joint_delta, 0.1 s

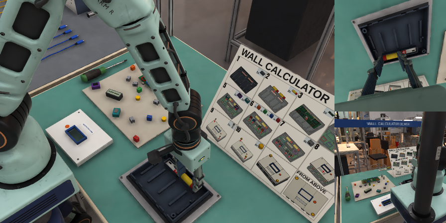R joints 40 29 4 130 6 16 -42, 348 -213 57, 10 0 -99, 0 100 0, 49. Torso joints 425. Base. Camera 14 -519 790, 44 52 -73, 76 -65 0

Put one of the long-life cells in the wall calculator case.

R500498500500500502500515 B500500500
